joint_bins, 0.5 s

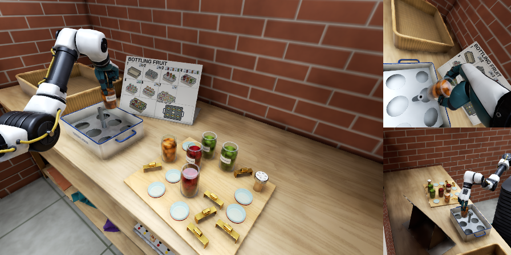R joints 68 -2 66 9 -93 -13, 702 -185 207, 0 0 -100, 95 30 0, 48, tips 15 16 124, 23 79 125, 7 79 125, -10 43 56, -22 42 51. Torso joints 278. Base. Camera 15 -603 525, 82 7 -56, 11 -99 4

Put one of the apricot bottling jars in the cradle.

115 128 133 127 137 126 88 128 128 128 128 128 128 128 128 128 128 128 128 128 128 128 128 128 128 128
